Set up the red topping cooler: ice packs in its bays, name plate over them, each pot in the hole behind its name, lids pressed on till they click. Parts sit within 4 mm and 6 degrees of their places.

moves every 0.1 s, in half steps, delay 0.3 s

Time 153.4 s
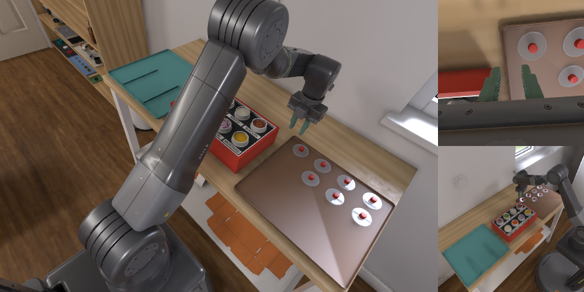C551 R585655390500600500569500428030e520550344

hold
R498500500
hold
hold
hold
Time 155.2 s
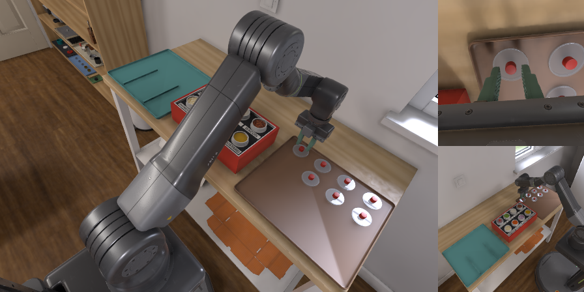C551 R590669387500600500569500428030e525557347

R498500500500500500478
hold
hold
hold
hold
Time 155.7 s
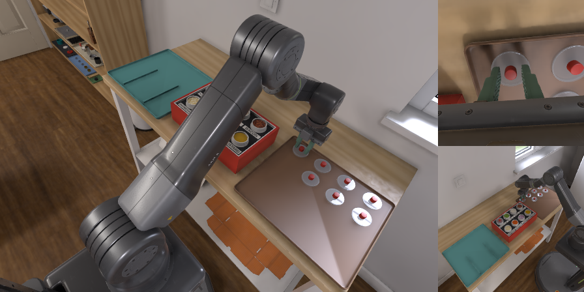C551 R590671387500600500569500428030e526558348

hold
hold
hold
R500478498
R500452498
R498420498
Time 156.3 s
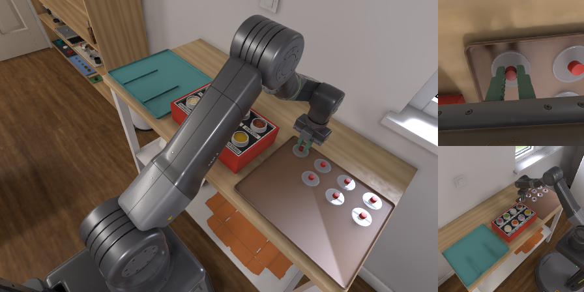C551 R590671387500600500569500428016e526558348

R492402500
R464406512
R434424523
R410450531
R398470535
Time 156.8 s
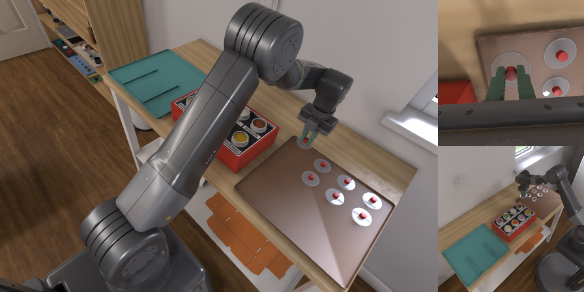C551 R589654387500600500569500428016e519548343

R394482537
R394484537
R392488537
R392488537
R394488537
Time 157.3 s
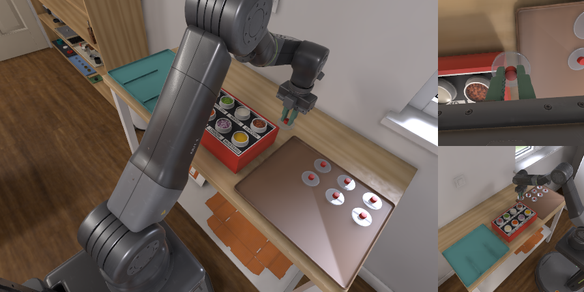C551 R564644396500600499569499428016e502538343

R394488535
R394488535
R394488535
R394486537
R394488537
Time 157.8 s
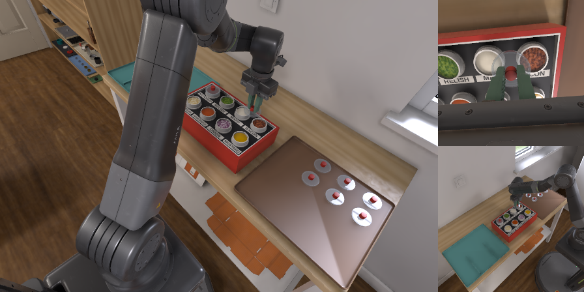C551 R535641406500600499569499428016e487533343

R394488537
R394490535
R394494535
R400504533
R432518523
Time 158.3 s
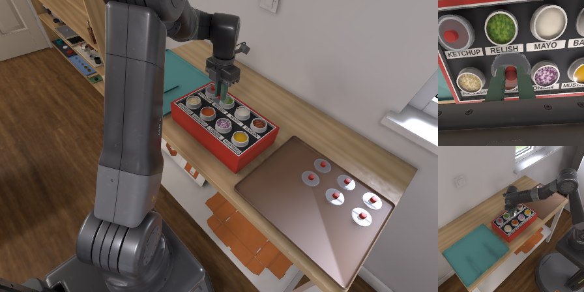C551 R507638417501600499569499428016e474531345

R466528510
R490520500
R498506498
hold
hold
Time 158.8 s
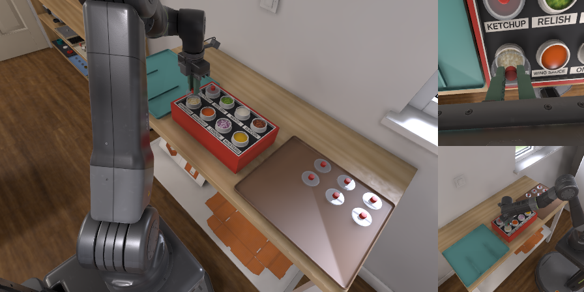C551 R488642424500600499569499428016e467533349

hold
hold
R502498496
hold
R500498496
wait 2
R500514496
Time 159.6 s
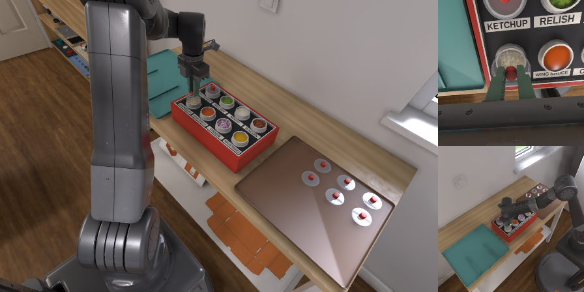C551 R488642423500600500569500428016e467533349

R500530496
R502530498
R502520498
R500508498
hold
hold
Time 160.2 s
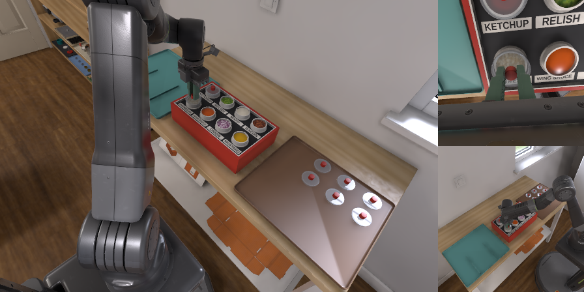C551 R489648423500600499569500428016e468535351

R500506498
R500512498
R500516496
R500522496
hold
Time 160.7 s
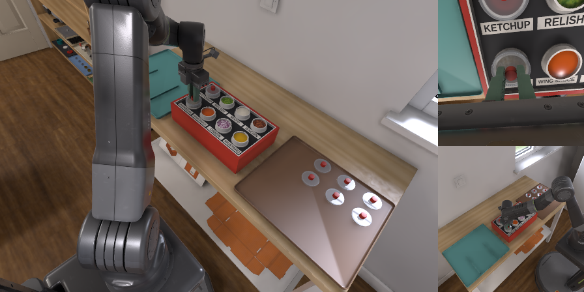C551 R488649424500600500569500428016e468535352

hold
R500510496
R500502496500500500514
R500500496
hold
hold
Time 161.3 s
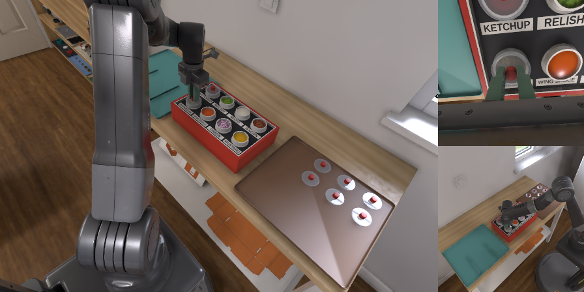C551 R489649423500600500569500428016e467535352

hold
hold
R500494498
R500478498
R504458496
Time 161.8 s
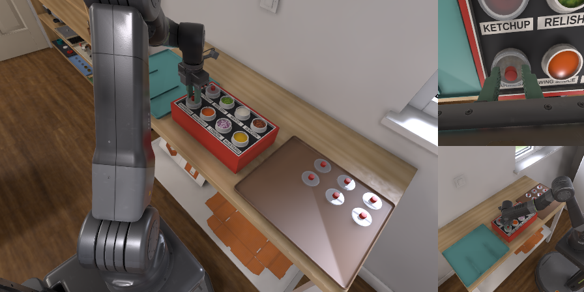C551 R488649423500600500569500428030e467535352

R518438484
R538432472
R564452457
R583484445
R591506439
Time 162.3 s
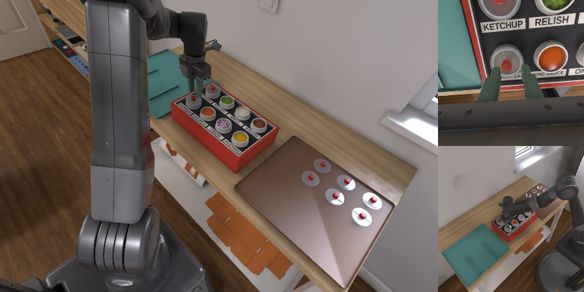C551 R492638421500600500569500428030e469531345

R589514437
R589518437
R589518437
R589518439
R589518439
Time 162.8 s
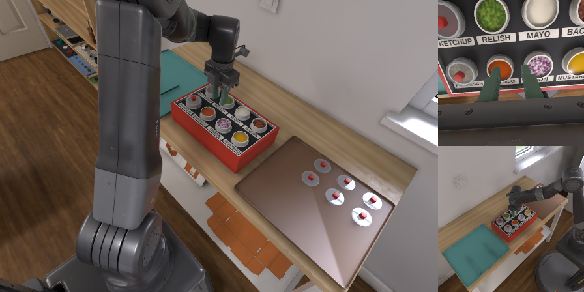C551 R516638405500600500569500428030e479528338

R589518439
R589518439
R589518439
R589518439
R589518439
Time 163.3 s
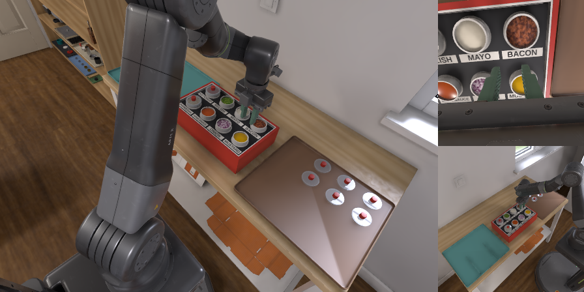C551 R540644390500600500569500428030e491529335

R589518439
R589518439
R587518439
R587518439
R587520439
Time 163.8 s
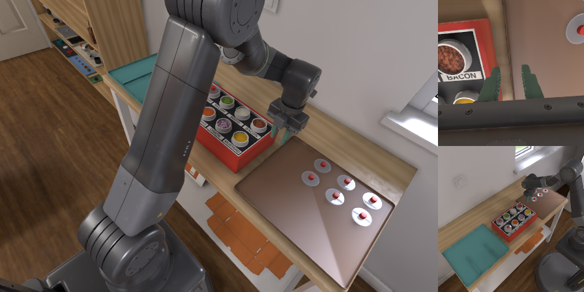C551 R565649374500600500569500428030e505533332

R585528441
R579534447
R554538463
R524536482
R504522494
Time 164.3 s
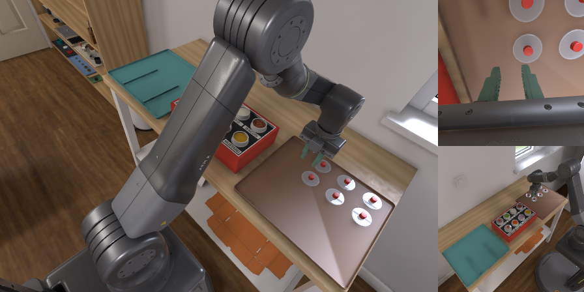C551 R588656358500600500569500428030e521541329

hold
R498498500
hold
hold
hold
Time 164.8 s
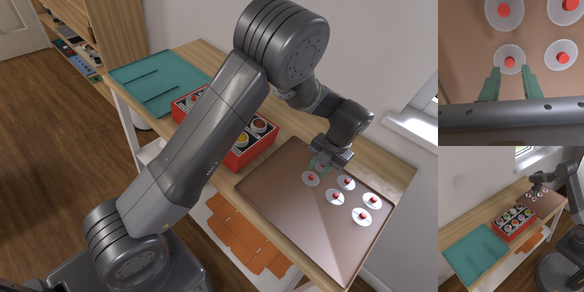C551 R592661356500600500569500428030e525544329

R496498502
hold
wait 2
R498508500
R498522500
R498536500
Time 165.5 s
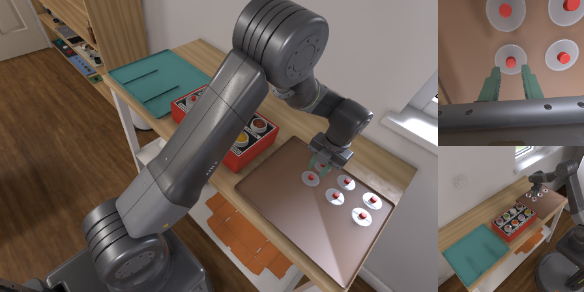C551 R591661356500600500569500428030e524544330

R498540500
R498534498
R498522498
R498510498
hold
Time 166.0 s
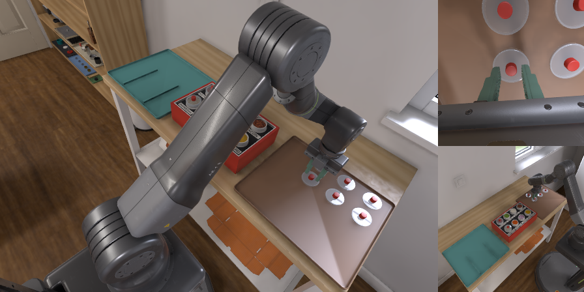C551 R591670356500600500569500428030e528548332

hold
R498498500500500500478
hold
R498500500
hold
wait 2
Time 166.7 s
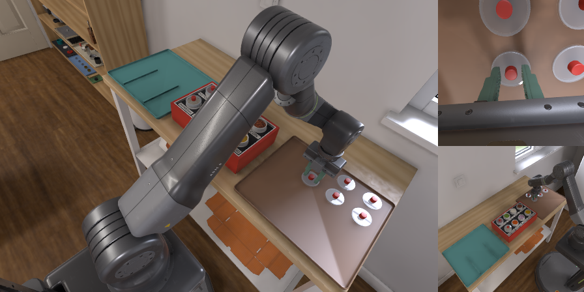C551 R591671356500600500569500428018e528548332

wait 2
R498478500
R498452500
R494420504
R484406512
R460416534
R439438559
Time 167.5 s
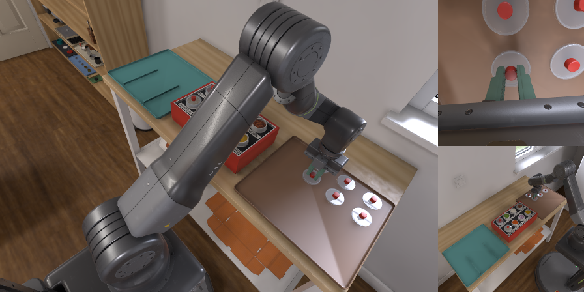C551 R591665356500600500569500428016e525544330

R425460573
R419472577
R419480577
R417482577
R417482577
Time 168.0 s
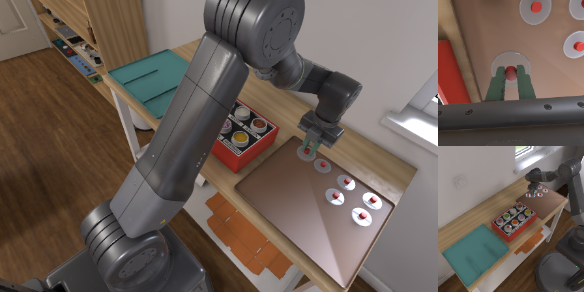C551 R578647370500600500569500428016e510535332

R419482577
R419484579
R419484579
R419484577
R419482577
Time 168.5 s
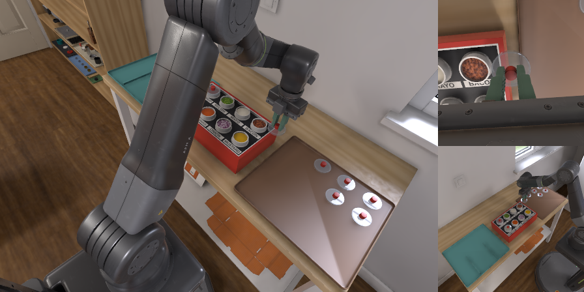C551 R556643391500600500569499428016e498533339

R419484577
R419486577
R421492577
R425498571
R447514549
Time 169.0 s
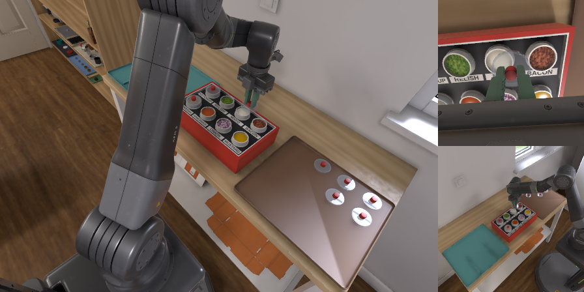C551 R534639412500600500569499428016e487535347

R472526524
R492520506
hold
hold
R500498498
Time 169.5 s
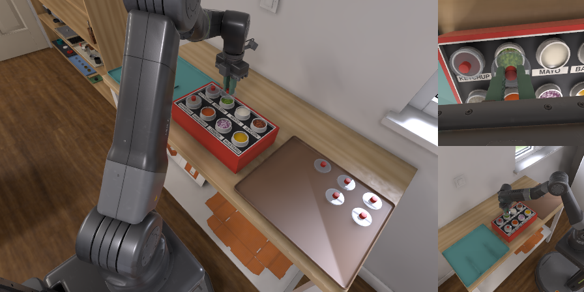C551 R520642426500600500569500428016e482539354

hold
hold
R500498496
R502498494
hold
hold
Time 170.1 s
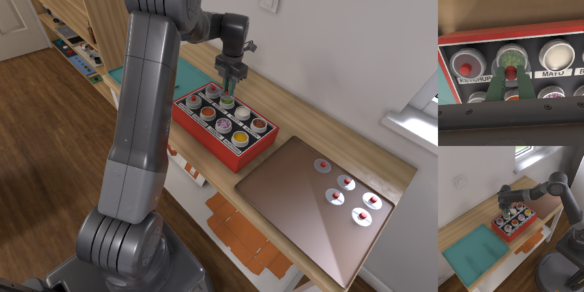C551 R520642426500600500569500428016e482539354

hold
R500514498
R500528498
R500530498
R500520496
R500508496
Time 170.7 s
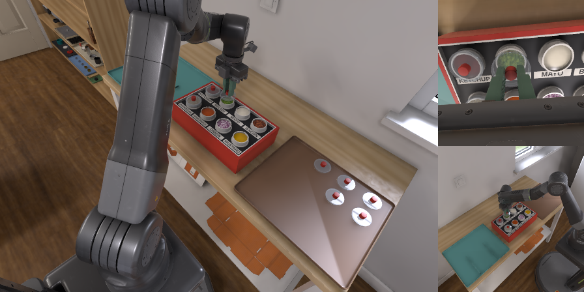C551 R520645426500600500569500428016e483540355

hold
R500498498
hold
R500500498
R500506498
R500512498
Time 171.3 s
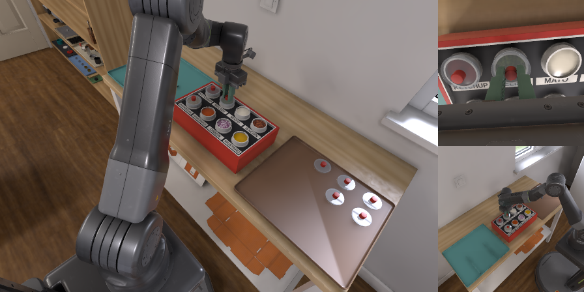C551 R520649426500600500569500428016e483541356

R500518496
R500524496
hold
hold
R500512496
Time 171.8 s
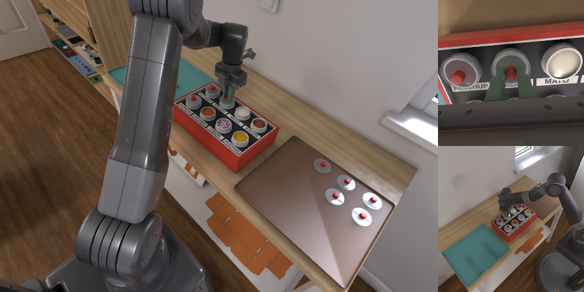C551 R520649426500600501569500428016e483541357

R500502496498500500514
R500500496
hold
hold
hold
hold
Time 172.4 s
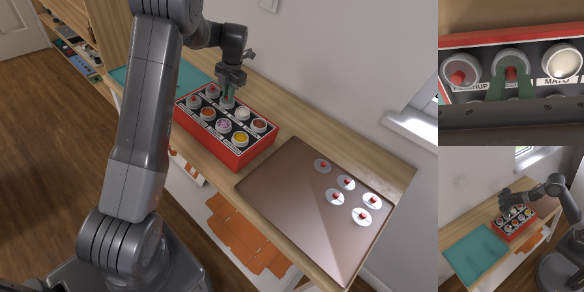C551 R520649426500600500569500428016e483541356

R500494498
R500478498
R504458494
R524444480
R550444465
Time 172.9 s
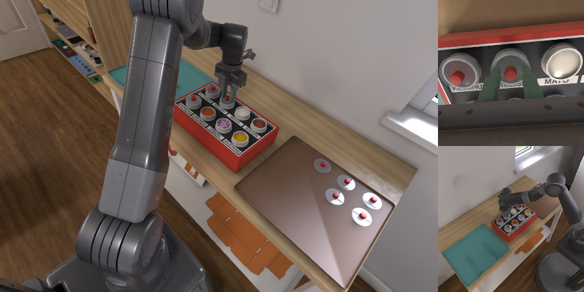C551 R520649426500600500569500428030e483541356

R573466449
R585494441
R591512437
R591518437
R589520437
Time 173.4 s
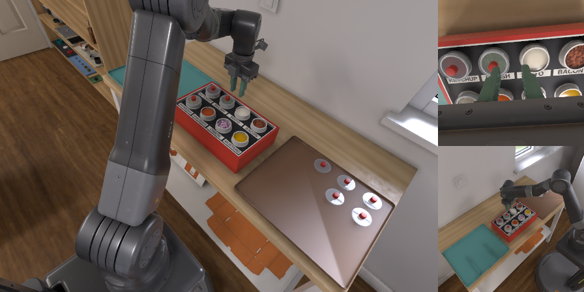C551 R532638418500600500569500428030e489536348

R589520439
R589520439
R589520439
R589520439
R591518439
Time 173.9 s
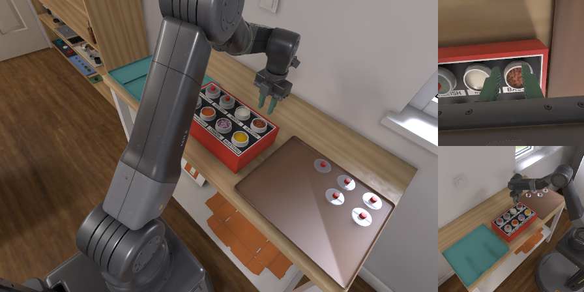C551 R557643402500600500569500428030e502539344

R589520439
R589520439
R589522439
R589522439
R585530441
